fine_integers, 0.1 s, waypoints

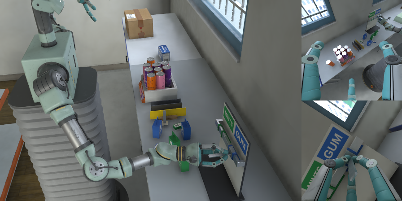R 687 -441 198, 96 -27 8, 7 -4 -100, 1, tips 0 -11 148, 7 3 146, -7 3 146. L 228 378 549, 70 -42 -58, -26 -90 34, 142, tips 0 82 147, 71 -41 147, -71 -41 147. Base. Camera 347 -1238 1047, 7 82 -57, 99 -11 -4
68749,-44080,19840,-10288,13327,-14682,137,0,-1143,14796,658,333,14596,-659,302,14588,22811,37784,54940,24585,-1274,11302,14210,0,8201,14657,7109,-4104,14653,-7106,-4108,14653,0,0,0

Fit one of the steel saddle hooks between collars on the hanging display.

68798,-44076,19762,-10354,13450,-14572,1139,0,-1750,14685,1089,645,14590,-1059,505,14589,22853,37720,54949,24588,-1282,11308,14210,0,8202,14656,7110,-4105,14652,-7108,-4109,14652,-27,-64,-1
